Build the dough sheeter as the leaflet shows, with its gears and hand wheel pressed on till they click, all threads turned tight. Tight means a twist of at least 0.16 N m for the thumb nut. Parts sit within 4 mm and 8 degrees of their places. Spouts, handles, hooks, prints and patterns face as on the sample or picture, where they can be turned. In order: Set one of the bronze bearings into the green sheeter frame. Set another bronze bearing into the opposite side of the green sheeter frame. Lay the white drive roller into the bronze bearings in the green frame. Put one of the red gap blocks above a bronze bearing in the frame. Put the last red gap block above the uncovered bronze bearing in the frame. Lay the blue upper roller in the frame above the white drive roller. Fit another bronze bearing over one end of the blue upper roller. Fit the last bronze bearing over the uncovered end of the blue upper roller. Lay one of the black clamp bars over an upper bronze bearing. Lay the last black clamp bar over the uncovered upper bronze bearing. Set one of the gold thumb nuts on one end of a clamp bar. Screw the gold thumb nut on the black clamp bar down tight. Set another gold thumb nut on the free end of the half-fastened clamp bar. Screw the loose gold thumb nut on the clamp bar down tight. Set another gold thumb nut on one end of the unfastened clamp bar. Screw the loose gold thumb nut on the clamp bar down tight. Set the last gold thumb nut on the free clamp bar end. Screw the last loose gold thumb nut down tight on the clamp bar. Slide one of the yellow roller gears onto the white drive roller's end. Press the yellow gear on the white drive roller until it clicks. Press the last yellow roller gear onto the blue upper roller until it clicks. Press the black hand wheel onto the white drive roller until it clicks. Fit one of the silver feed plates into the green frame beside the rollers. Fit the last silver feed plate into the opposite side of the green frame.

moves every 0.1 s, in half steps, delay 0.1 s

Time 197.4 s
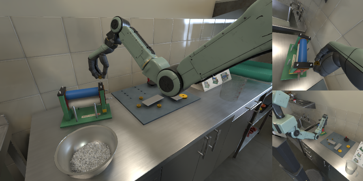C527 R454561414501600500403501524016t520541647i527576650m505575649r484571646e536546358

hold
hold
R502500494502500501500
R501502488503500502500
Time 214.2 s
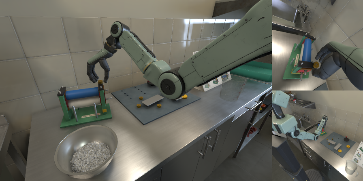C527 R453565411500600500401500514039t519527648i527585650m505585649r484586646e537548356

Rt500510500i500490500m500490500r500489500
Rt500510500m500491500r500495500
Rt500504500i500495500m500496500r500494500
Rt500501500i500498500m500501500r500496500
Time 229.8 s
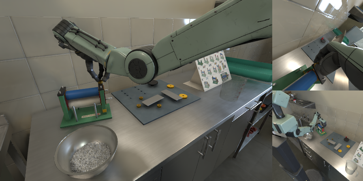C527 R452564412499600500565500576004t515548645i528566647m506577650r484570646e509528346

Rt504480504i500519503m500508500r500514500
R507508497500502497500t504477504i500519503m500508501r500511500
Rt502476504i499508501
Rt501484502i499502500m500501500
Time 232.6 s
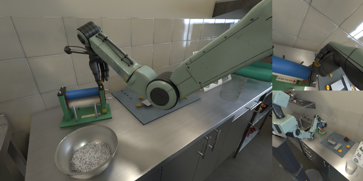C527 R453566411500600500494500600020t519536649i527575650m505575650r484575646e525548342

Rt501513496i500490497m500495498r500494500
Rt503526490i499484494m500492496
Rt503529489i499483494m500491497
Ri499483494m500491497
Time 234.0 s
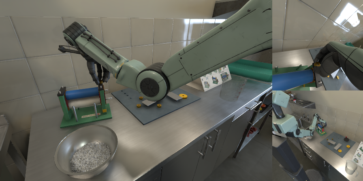C527 R452566412500600501533499594016t517537648i528570649m506575650r484567646e517540342

hold
R504500498t506514496i499495498
R504500498498514499500
R504500498498534499500
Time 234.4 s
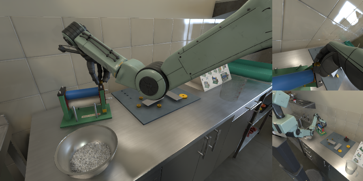C527 R452566412500600501535500594016t518537648i528570649m505575651r484567646e516540343

R504500498498544499500t506515496i499494498
R504500498500544500500t506517495i499494498m500491496
R507498497500532500500t507518495i499493498m500489496r500499500
R506498495498514499500t503515495
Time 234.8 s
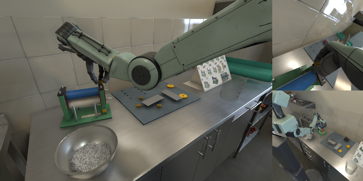C527 R452566412500600501560500580013t521539648i528568649m505576651r484567646e511531345

Rt502515496m501488496
R507498493
Rt502512496i499497499m501489496
Rt501506498i500499499m500495498
Rt500500499i500500499m499500500
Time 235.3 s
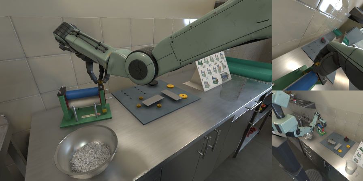C527 R452566413500600500564500576014t521539648i528568649m505576651r484566646e509529346

Ri500501500m499501500r500501500
Rt500499500m500501500r500502500
Ri500501500
Rt500498500i499501499m500502499r500503500
Rt500494500i499506500m500505499r500506500
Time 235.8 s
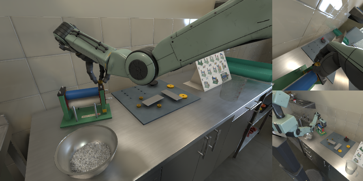C527 R452566412500600500565500576018t521537648i528571649m505577651r484568646e509529346

Rt499489500i499514500m500508499r500510500
Rt499489501i499516501r500511499
Rt499494501r500512500
Rt499499500i500503500
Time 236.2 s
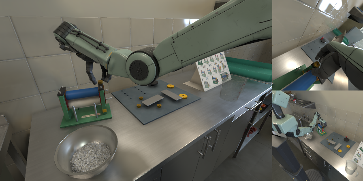C527 R453566412500600500565500576040t520526648i527586650m505585650r484579645e510529346

Ri500498500
hold
Rt500501500
hold
hold
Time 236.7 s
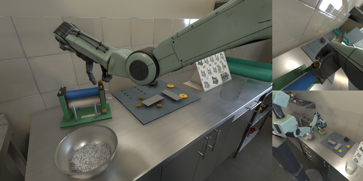C527 R453566412500600500565500576039t519527648i527585650m505586650r484585646e510529346

R500490500504500501500
R501478498508500503500
R502464497512500504500
R506454499519500504500i500499500m500499500
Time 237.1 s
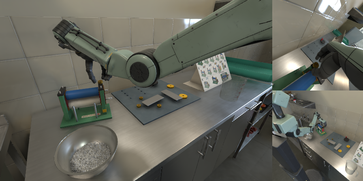C527 R453563412499600504565498576039t519527648i527585650m505586650r484585646e510530345

R529460508527502507500t500503500i500498500
R559476520529504508500t500500501i500499500
R589498526527508507500t500503500i500499500m500499500
R610516528521510505500t500499500i500501500
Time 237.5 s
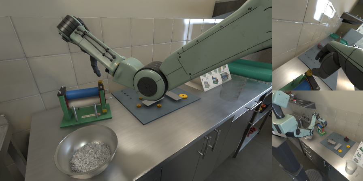C527 R461555415494597523566487574037t520528649i527584650m505585650r484585646e515539341

R615536524512508501500
R608550520502508497500
R600564514493508495500
R595572511486506495500
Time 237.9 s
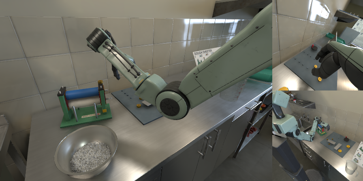C527 R485564420494595529571483568037t519528649i527585650m505584650r484585646e532555338

R594574505483506496500
R595572501483508496500
R595570493483508496500
R596568489483506496500
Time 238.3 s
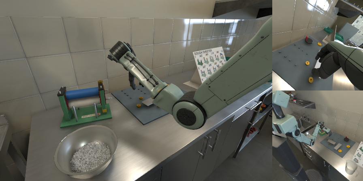C527 R506580421498598518574490567037t519528649i527585650m505584650r484585646e546563337

R593564482482506497500
R588558479484506498500
R574546479487506498500
R557536481488506499500
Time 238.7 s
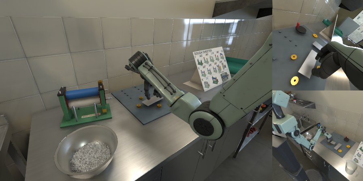C527 R526594416499600505576497564037t519528649i527585650m505584650r484585646e559569332

R536524486491504499500
R521516491
R510506497
hold
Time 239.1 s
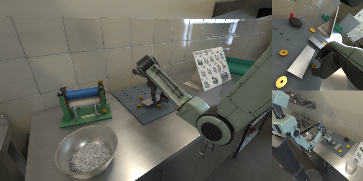C527 R534599413500600500578500563037t519528649i527585650m505584650r484585646e565572329

hold
hold
R501506498
R501516498
R501526498
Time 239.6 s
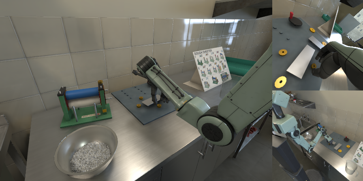C527 R534600413500600500578500563037t519528649i527585650m505584650r484585646e565572329

R501530498
R501526498
R498516499
R498508499
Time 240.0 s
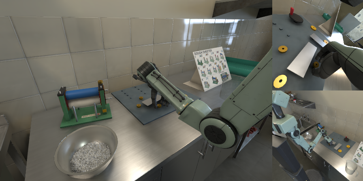C527 R534605413500600500578500563037t519528649i527585650m505584650r484585646e566572327

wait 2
Rt500501500i500499500m500498500r500498500
Rt500505500i500495500m500495500r500494500
Rt500508500i500492500m500492500r500491500
Rt500511500i500490500r500489500
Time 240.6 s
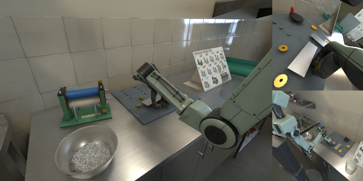C527 R534606413500600500578500563034t520529649i527583650m505582650r484583646e567572327

Rt500504500i500495500m500495500r500494500
Rt500503500i500495500m500495500r500496500
Rt501510497i500494498m501497499r500497500
Rt503523492i500487495m501495497
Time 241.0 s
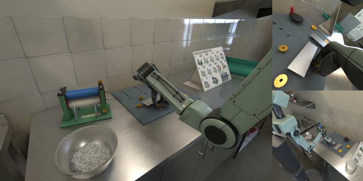C527 R534606413500600500578500563021t519536649i527576650m505575650r484574646e567572327

Rt503525491
Rt502522493i500486496m500493498r500499500
Rt502521493i499485495m500491497r500498500
Rt502522492i499483495
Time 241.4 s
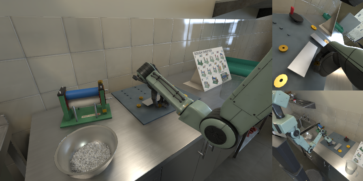C527 R534606413500600500578500563017t520540647i528576650m505575649r484571646e567573327

Rm501491496
Rt502521493i499484495m501491497
R500492500i499485495
R500480500i499486495
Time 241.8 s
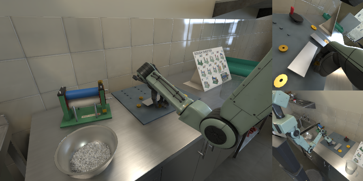C527 R534606413500600500578500563016t520539648i528575650m505574650r484569646e567572327

R494464501499496502500t503520494m501492497
R486454500496490502500t503519494i499487496
R460462501488474504500t503518494
R436478501479458505500t502520493
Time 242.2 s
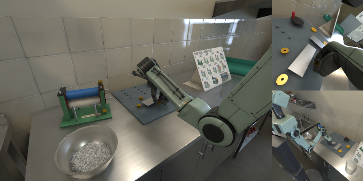C527 R533599413499600499576501566016t520539648i528574650m505574650r484569646e565572329

R424484500478450507500
R423482498477446508500m500493497
R426478494480444508500t502519494
R429474494483444507500
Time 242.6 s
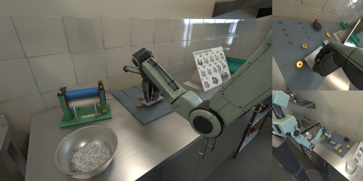C527 R517595412498598482547516586016t520539648i528575650m505574650r484569646e559569335

R430472492486444510500
R431468491488444511500
R434466490489442509500t502518494
R436464490490442510500
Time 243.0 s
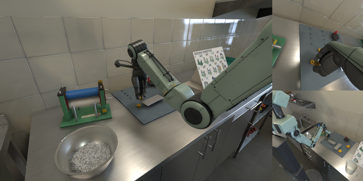C527 R502588410503596471506528596016t520539648i528575650m505574650r484569646e553565340

R439460489495444511500
R441456490498444510500
R442456489499442512500
R445454488499442512500
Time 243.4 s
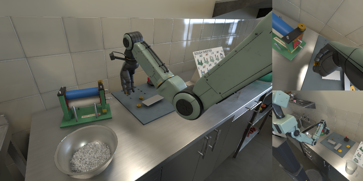C527 R488580407510595470463532587016t520539648i528575650m505574650r484569646e548560346

R446452486501444513500
R448450488504444515500
R450448487507444515500
R452446485507444515500
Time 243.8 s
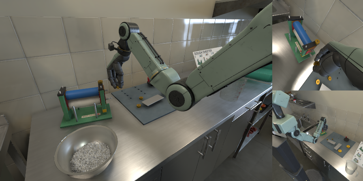C527 R476569405514596477427526563016t520539648i528575650m505574650r484569646e543555351

R452446485508444516500
R454450485512446518500
R456464486512446518500
R459484486512450518500
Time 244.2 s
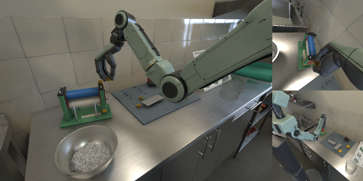C527 R466558402510599490405513528016t520539648i528575650m505574650r484569646e538550355

R468510490510462514500
R479528492506476512500
R491530496503488507500
R498526499
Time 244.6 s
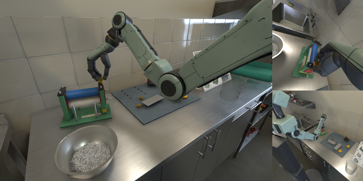C527 R458559400501600500400501499016t520539648i528575650m505574650r484569646e537549355

hold
R500504500
hold
hold
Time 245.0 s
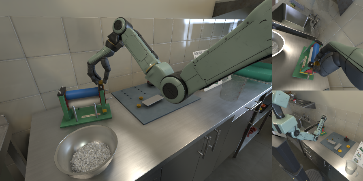C527 R458562400500600500400500497016t520539648i528575650m505574650r484569646e538551354

hold
R502500490502500504500
R504500481503500507500t503517495
R504506481504500505500
R502508487
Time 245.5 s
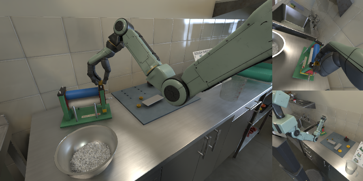C527 R458562398498600501400498497016t520539648i528575650m505574650r484569646e540553352

R499508494
R496506502499500502500
R497504500
R500500497
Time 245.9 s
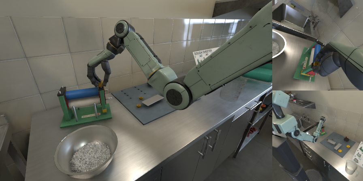C527 R458564397496600502400496497016t521538648i528574650m505573650r484569646e541554350

R502500497
R504502498
R503502502t501517494i499489496
R501500506t501517495
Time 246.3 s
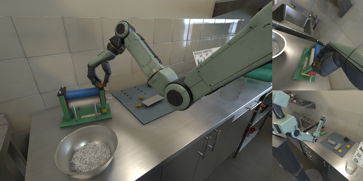C527 R458564396496600502400496497016t521538648i528574650m505573649r484569646e541555350

R498500503
R496500499t501519494i499488496
R498504499i499487496
R501508498t501520494
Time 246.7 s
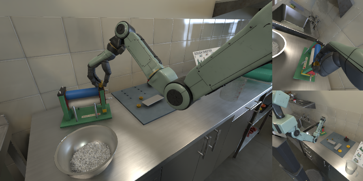C527 R458565397496600502400496497017t521538648i528574650m505573649r484569646e541555350

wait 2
R500502500t501514496i499491497m501495498
Rt500505499i500497499m500498499
Rt500499500i500501500m500501500
Rr500501500
Rt500499500r500502500
Ri500501500m500501500
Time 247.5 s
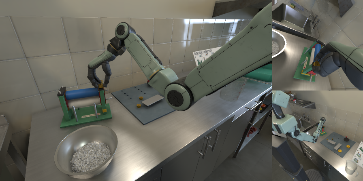C527 R458566397496600502400496497020t520536649i528576650m505575650r484570646e541555350

Rt500497500i500503500m500503500r500504500
Rt500493500i500507500m500508500r500508500
Rt500490500i500509500m500511500r500514500
Rt500493500i499506500m500508500
Rt500497500m500503500
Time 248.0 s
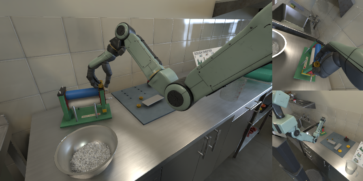C527 R458566397496600502400496497033t520530649i528582650m505582650r484579646e542555350

hold
R500498500
R493490503498500496500
R487482505496500492500
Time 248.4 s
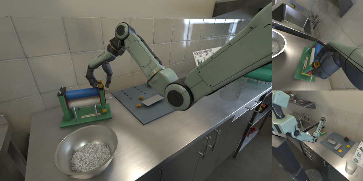C527 R458565397496600501400497497039t520527649i527585650m505585650r484586646e542555350

R480488503497500493500
R480500498
R483504483
R483502469t500502500
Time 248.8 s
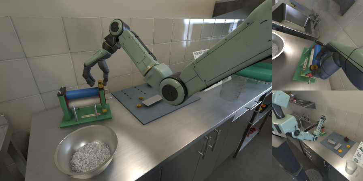C527 R454564397501600500400501497042t519524649i527585650m505585650r484586646e537551352

R471502475t501505500
R458502490t501506500
R460502516
R473504535t498507499
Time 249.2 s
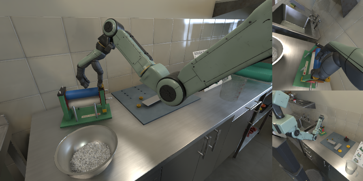C527 R448564393501600500400501497041t522525649i527585650m505585650r484586646e534550350

R495502545
R517500541t498501499
R534500524t499497500
R541500504t499495500
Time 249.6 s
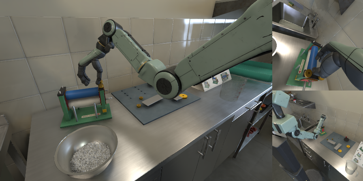C527 R448564401501600500400501497035t520531648i527585650m505585650r484586646e532546354

R537500482t500495501
R526500467t502494501
R504502459
R484502460t504497501
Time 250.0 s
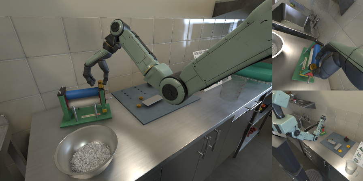C527 R455564397500600500400500497040t517526649i527585650m505585650r484586646e537551352

R467502474t503500500
R456502493t502502500
R461502517t500504500
R474502533t498505500
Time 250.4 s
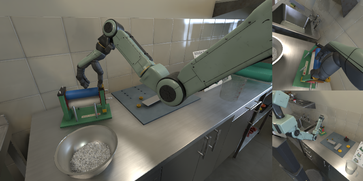C527 R448564393501600500400501497043t523523649i527585650m505585650r484586646e534550350

R496502544t495505499
R518502544t493502499
R534502529
R544502507t495495501
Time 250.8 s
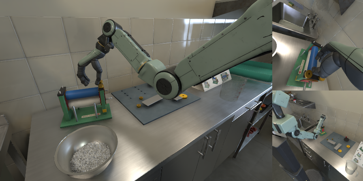C527 R448564401501600500400501497034t521532648i527585650m505585650r484586646e532546354

R540500484t498495501
R527500468t501494501
R504502459t502495501
R483502461t504497501
